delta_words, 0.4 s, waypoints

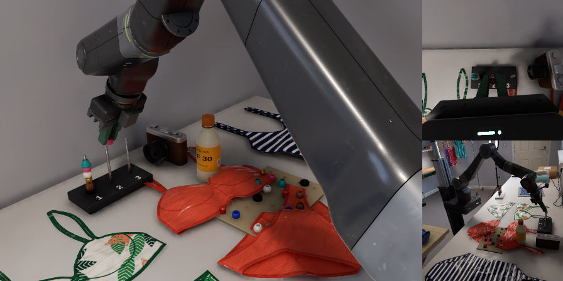R -232 377 784, -40 86 31, 61 0 80, 15. Base. Camera 526, -1 45 90, 100 1 0

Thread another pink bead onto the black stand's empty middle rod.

R left 10 down 8 away 8 close 15 B500500500
